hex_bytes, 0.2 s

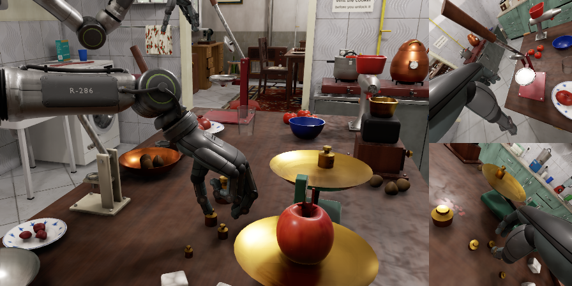R 11 338 630, 0 100 0, 100 0 -8, 34, tips 18 30 148, 28 82 150, 8 82 149, -12 48 79, -25 47 71. L -136 37 1550, 0 100 0, -90 0 -43, 114, tips 18 13 147, 25 -124 148, 5 -124 149, -15 -125 145, -33 -123 122. Camera 403, 0 32 95, 100 1 0

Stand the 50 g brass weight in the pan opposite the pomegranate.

801800800800800800B338008008008008008008008008008008008008008008007FF800800800800800000800800800800800800800800800800800800800800800
